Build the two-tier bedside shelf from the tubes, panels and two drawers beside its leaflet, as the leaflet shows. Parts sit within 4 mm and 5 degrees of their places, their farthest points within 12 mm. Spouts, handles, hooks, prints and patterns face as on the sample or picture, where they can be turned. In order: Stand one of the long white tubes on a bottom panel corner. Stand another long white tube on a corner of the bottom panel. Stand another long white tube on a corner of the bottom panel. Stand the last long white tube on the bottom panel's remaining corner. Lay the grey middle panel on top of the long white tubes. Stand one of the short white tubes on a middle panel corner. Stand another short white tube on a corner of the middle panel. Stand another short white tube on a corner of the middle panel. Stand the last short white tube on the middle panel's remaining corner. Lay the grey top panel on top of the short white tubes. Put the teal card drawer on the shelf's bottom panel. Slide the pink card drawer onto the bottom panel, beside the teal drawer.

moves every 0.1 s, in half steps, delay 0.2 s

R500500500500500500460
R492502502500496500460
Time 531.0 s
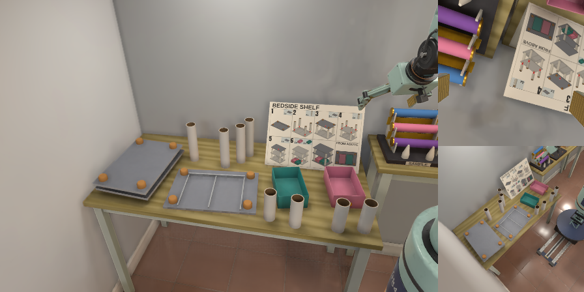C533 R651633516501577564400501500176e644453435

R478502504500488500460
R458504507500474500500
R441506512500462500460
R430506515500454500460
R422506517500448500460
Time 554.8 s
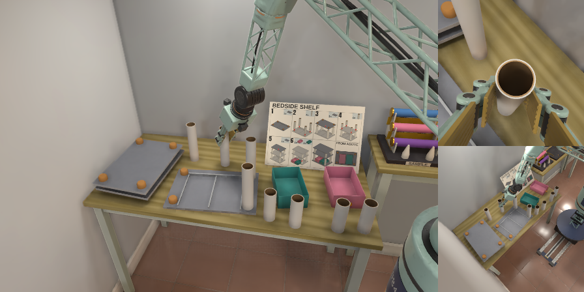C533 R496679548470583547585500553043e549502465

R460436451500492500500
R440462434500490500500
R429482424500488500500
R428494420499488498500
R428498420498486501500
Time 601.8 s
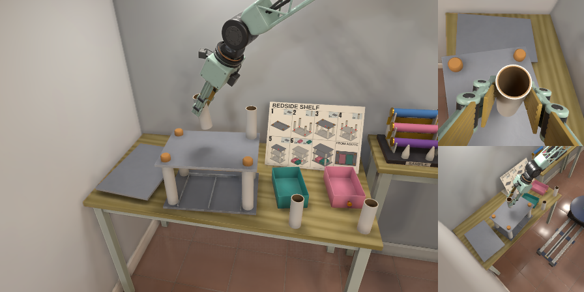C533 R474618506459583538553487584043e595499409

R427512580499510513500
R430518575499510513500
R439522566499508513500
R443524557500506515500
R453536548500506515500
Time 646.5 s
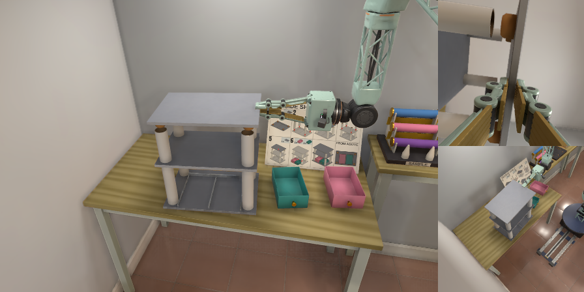C533 R532621496401499516501400500011e618504473

R498518499
R498516501
R500514500
R500514500501498502500
R500516500500500500500
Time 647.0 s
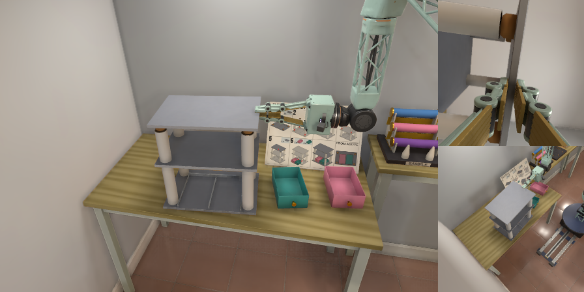C533 R531625496401499516502400500011e617509476

R500518500499500498500
R500526500
R500530500498500494500
R500530500
R499526498500500492500
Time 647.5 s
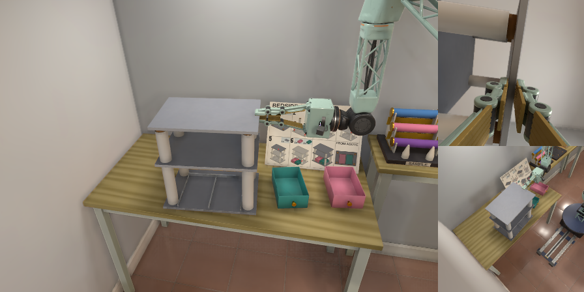C533 R531629496401498516502400500011e616513478

hold
R500508500501500496500
R500500500500500500500
R500496500501500504500
R500496500
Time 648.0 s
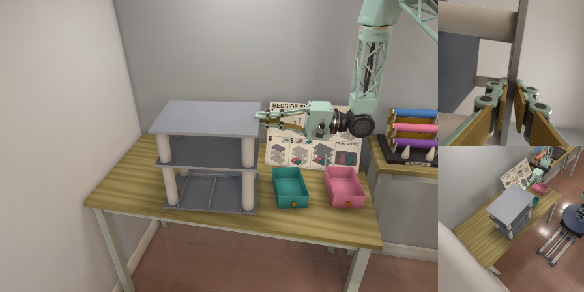C533 R531631496401499516501400500011e616514478

hold
hold
hold
R500498500501500502519
hold
hold
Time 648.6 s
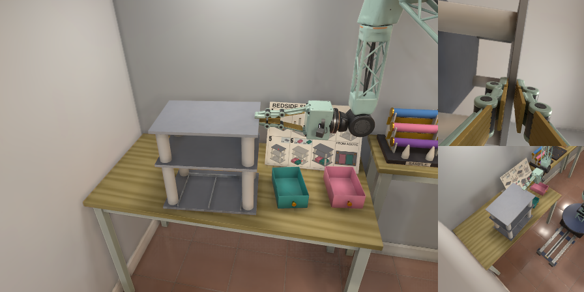C533 R531630496401499516501400500017e616513478

hold
hold
hold
R510502499
R528502494500502500500
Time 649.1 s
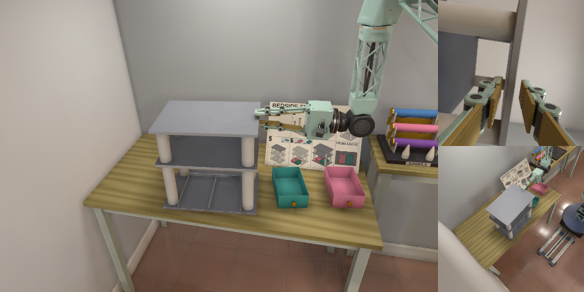C533 R531630496401498516502400500030e616514478

R554496491495508497500
R573488488488514495500
R563476489479520493500
R528462494470526490500
R493454496463528487500
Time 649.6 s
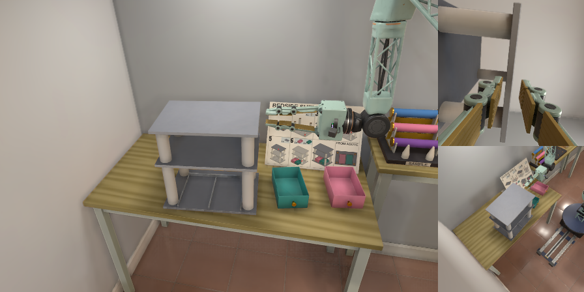C533 R545628494403503526499400508030e625507477

R481450497459528488500
R476452503460528490500
R466450503461530492500
R455450504459532493500
R440452508455532496500
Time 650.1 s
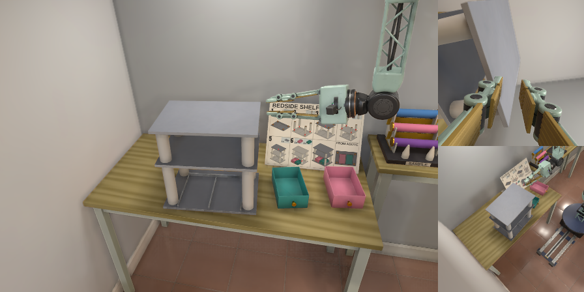C533 R540616494413523544498409542030e615478452

R425452512451536497500
R411456514448538500500
R402462513449540502500
R401476519449540502500
R400486515449542504500
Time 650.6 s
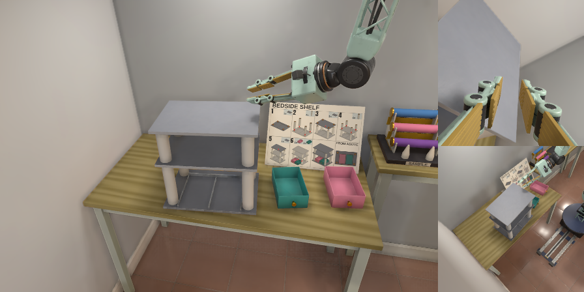C533 R518604498429546553520440578030e603457419

R407496515449542504500
R407504515450542506500
R411510514452544505500
R413518514452544507500
R420530510457538508500
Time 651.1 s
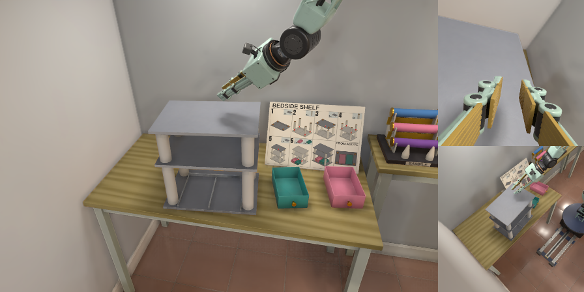C533 R494606502447568551553480582030e592455407

R433546512464532506500
R457556508478520504500
R480558501492508502500
R498554501
R499548498
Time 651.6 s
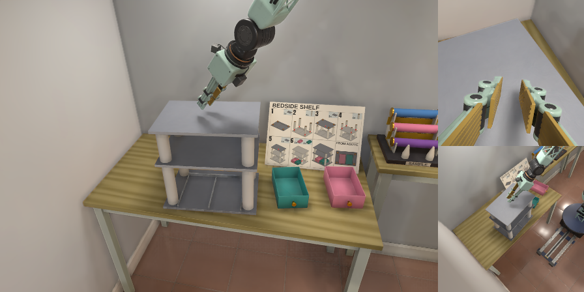C533 R483618504454577544569500572030e579465412

R497542497
R499536496
R498538499
R498534501
R500514500
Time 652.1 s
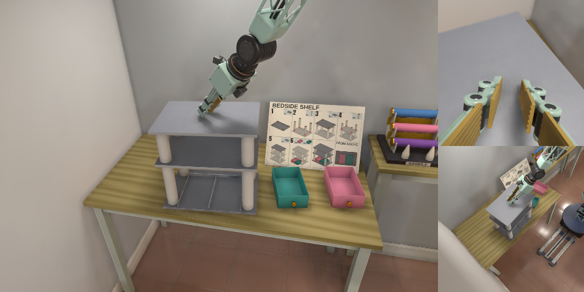C533 R482622504452574546569500572030e576467414

R500490500
R500474500
R499462502
R500474500
hold
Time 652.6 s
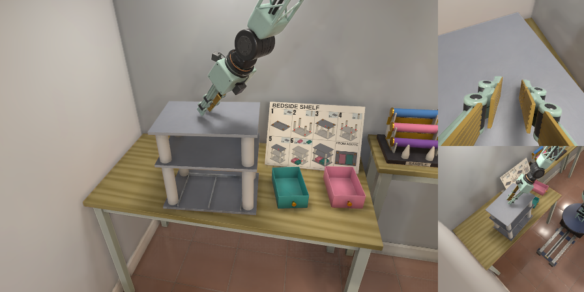C533 R482618504453576545569500572030e578465412

hold
hold
R506484500500502500500
R518468497499504502500
R547458489495512505500
R574462484492520508500
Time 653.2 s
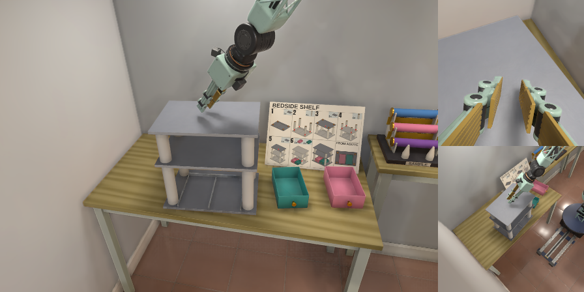C533 R484614504454576545570501571030e581462410

R592476481490524509500
R601490476489524507500
R606504477491524505500
R610512478493524504500
R608518477492524502500
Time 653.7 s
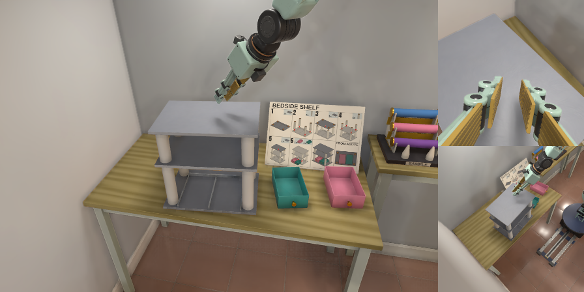C533 R507608498457576548582512555030e595452403

R610524478494524500500
R606532477494524500500
R601542474495524497500
R589562476495524497500
R574580475495524495500
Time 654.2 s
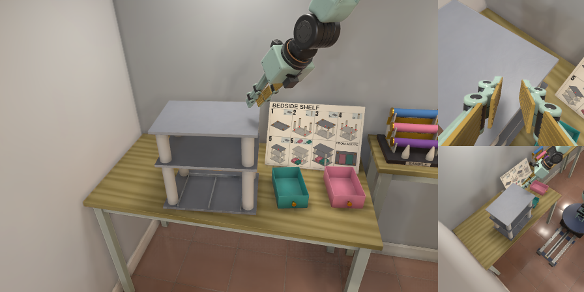C533 R531613492463577552591517539030e603447401

R556594476494524493500
R539602477494522493500
R529606476495520491500
R521608480497518490500
R513608478499516490500
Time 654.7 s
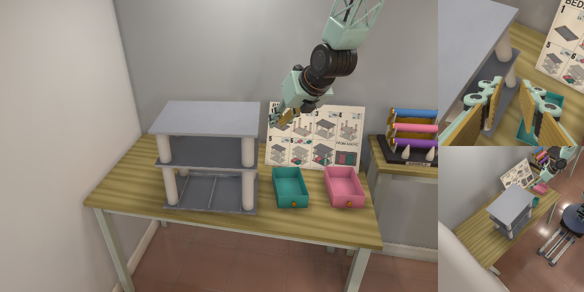C533 R547635485475580555597517520030e591457411

R509608481501514489500
R503608482501512489500
R499606482503512489500
R495606483506510490500
R493604483506508490500
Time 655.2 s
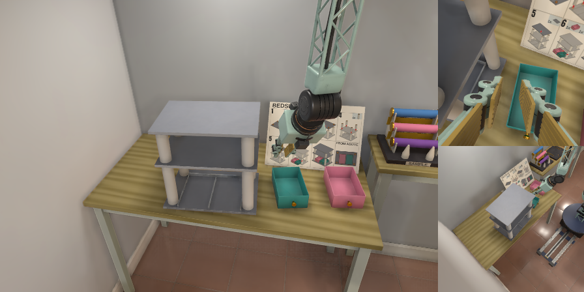C533 R549663480489581558599509507030e567480422

R494592485506508492500
R492578488506506492500
R495556491505504495500
R496536495503502497500
R499516496
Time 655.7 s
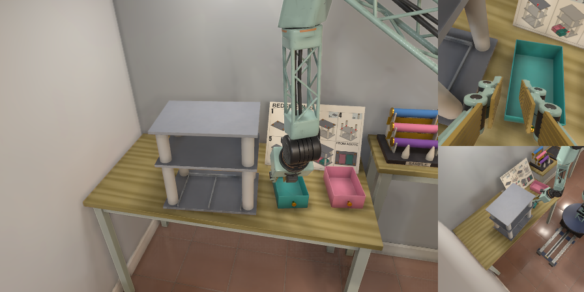C533 R548688477499578562600501500030e546505425

hold
hold
hold
hold
R498500501
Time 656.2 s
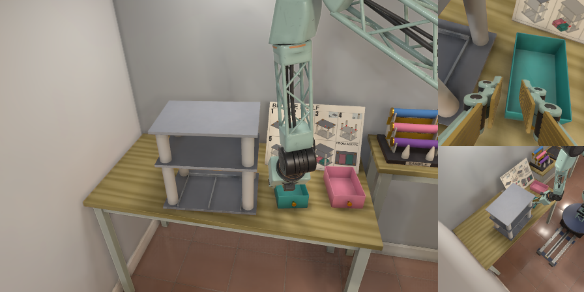C533 R548691476500577563600500500030e544507425

hold
hold
hold
R500518506
R499536513
R500554516500502500500
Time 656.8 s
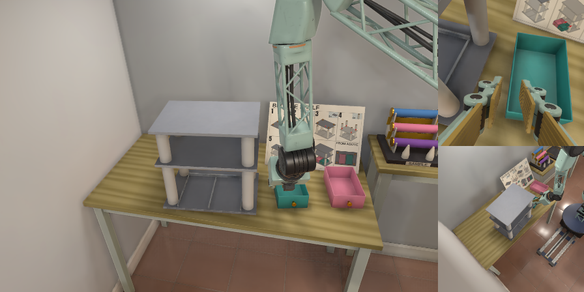C533 R547691476500577563600500500030e543508426

R501558518
R500550516
R499536513
R499516504
hold
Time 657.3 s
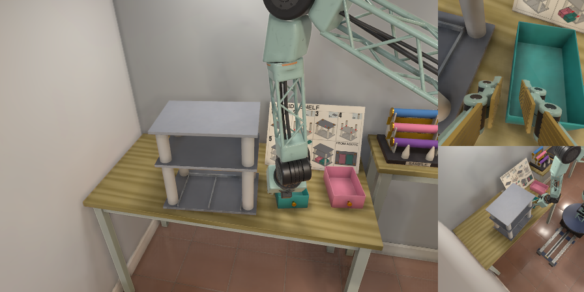C533 R547705481501577563600500498030e540521432

hold
hold
R500500500500502500470
hold
hold
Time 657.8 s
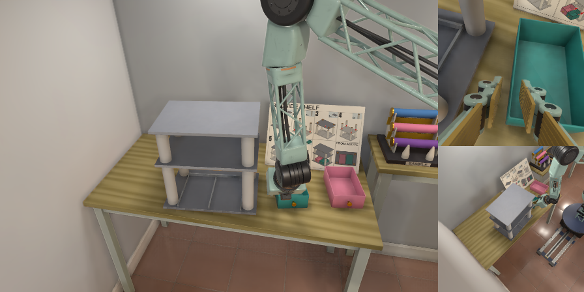C533 R547705481501577563600500498030e540522433

hold
hold
hold
hold
hold
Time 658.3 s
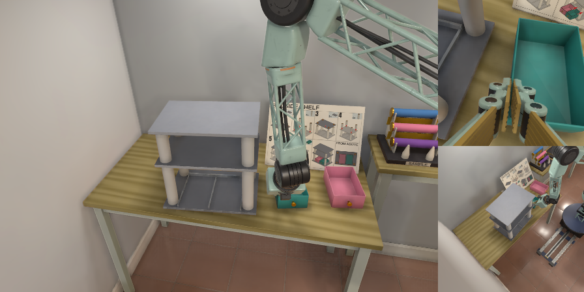C533 R547705481502577563600500498001e540522432

R500498500
R500482500
R498462494
R490444472498506501500
R479440448500514500500
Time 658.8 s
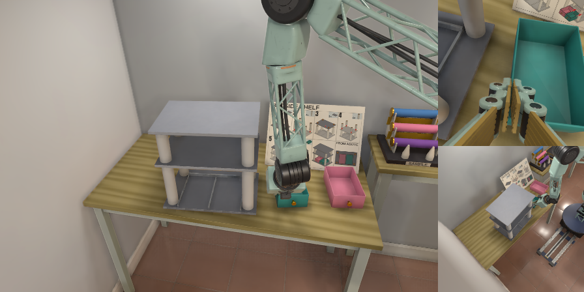C533 R547701481501577563600500498001e541518431

R466452422501518498500
R459472403501518496500
R458486393501516498500
R460494391499514498500
R460498391499510498500
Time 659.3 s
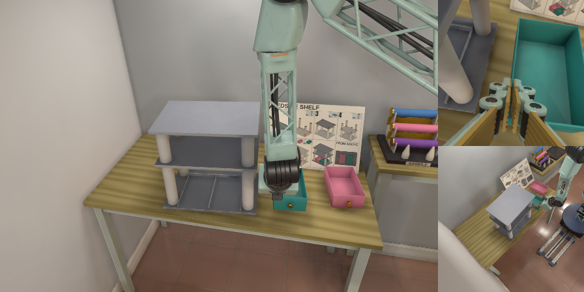C533 R539691460509577563599500485001e532507407

R460500393498506499500
R455504396498504501500
R446506401
R427510416
R412510435498498499500
